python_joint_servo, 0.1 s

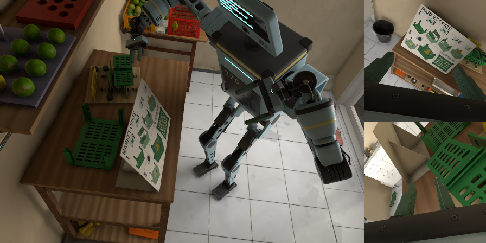R joints 77 106 -84 99 -4 55 -79, 378 -489 171, 53 75 -40, 56 -66 -50, 34. L joints 103 59 -22 141 96 -94 -120, 365 209 444, 66 -45 -61, -42 -88 20, 110. Torso joints 435. Base. Camera 992 560 1145, -45 -46 -77, -79 61 10
right.servo_j([1.345, 1.846, -1.468, 1.732, -0.067, 0.962, -1.371])
right.gripper.move(0.034)
left.servo_j([1.802, 1.038, -0.379, 2.464, 1.670, -1.643, -2.103])
left.gripper.move(0.110)
torso.move(0.435)
base.move(0.000, 0.000, 0.000)

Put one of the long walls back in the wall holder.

right.servo_j([1.364, 1.872, -1.572, 1.768, 0.107, 0.939, -1.420])
